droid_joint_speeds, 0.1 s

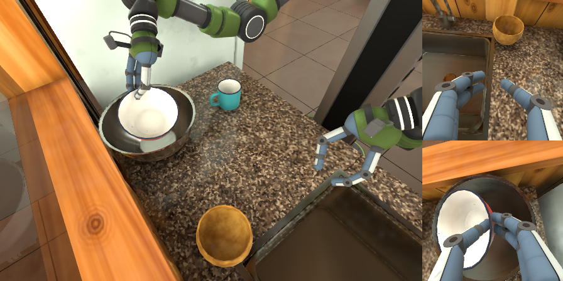R joints 8 60 62 47 -94 91, 843 -223 1004, 48 6 -87, -3 -100 -9, 0, tips 0 -9 144, 12 5 146, -12 5 146. L joints 10 21 126 49 -105 96, 618 219 963, 67 0 -74, 0 -100 0, 28, tips 0 23 145, 12 -22 146, -12 -22 146. Torso joints 457. Camera 936 261 1374, -33 -51 -80, -81 59 -4

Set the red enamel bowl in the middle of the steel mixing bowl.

[-0.09, -0.20, -0.01, -0.32, 0.13, -0.22, 1.00, 0.000, 0.000, 0.000, 0.000, 0.000, 0.000, 0.000, 0.000, 0.000, 0.00, 0.00, 0.00, 0.00, 0.00, 0.00, 0.78, 0.000, 0.000, 0.000, 0.000, 0.000, 0.000, 0.000, 0.000, 0.000, 0.000]
